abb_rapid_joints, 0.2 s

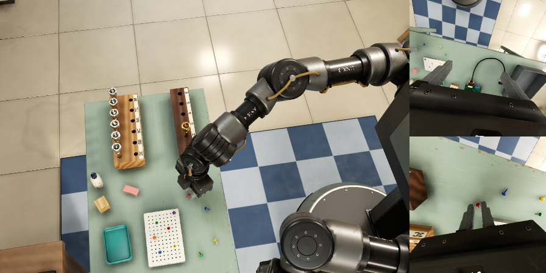R joints 101 -2 -120 46 -67 26 115, 694 -87 30, 12 7 -99, -46 89 0, 17. L joints 139 10 -145 60 -84 61 119, 590 285 318, 0 0 -100, 0 100 0, 110. Torso joints 610. Camera 741 378 1216, -9 -47 -88, -99 16 1
T_ROB_R: MoveAbsJ [101.2,-2.5,-120.1,45.5,-67.0,26.2,115.0], vmax, fine, tool0;
T_ROB_R: g_MoveTo 17.1;
T_ROB_L: MoveAbsJ [138.7,9.9,-145.1,60.4,-84.5,61.0,118.8], vmax, fine, tool0;
T_ROB_L: g_MoveTo 110.0;
Set_torso [609.8];

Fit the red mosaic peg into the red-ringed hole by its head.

T_ROB_R: MoveAbsJ [100.1,-2.8,-120.2,44.8,-66.5,25.5,115.3], vmax, fine, tool0;
